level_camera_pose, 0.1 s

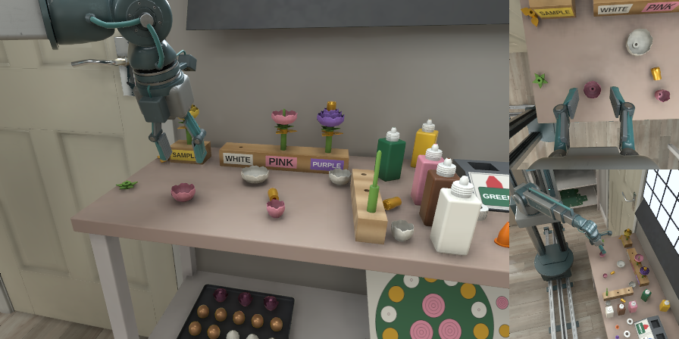R -127 184 532, 8 94 33, 97 0 -23, 53. Base. Camera 1077, -1 38 92, 100 1 0
R468546383508594533597500477053 B500500500

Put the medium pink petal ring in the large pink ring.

R467549382508594533597500477053
